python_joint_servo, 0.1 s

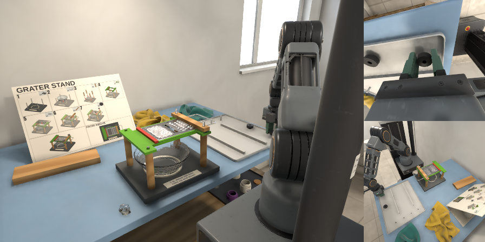R joints 52 36 96 0 48 -142, 359 -385 884, 0 0 -100, -100 1 0, 31. Torso joints 472. Base. Camera -163 477 1305, 76 -54 -36, -59 -81 -2
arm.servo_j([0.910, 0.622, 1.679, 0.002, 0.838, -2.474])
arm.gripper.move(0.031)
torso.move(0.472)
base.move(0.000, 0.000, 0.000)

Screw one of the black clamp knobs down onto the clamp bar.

arm.servo_j([0.870, 0.516, 1.770, 0.002, 0.852, -2.531])
arm.gripper.move(0.000)
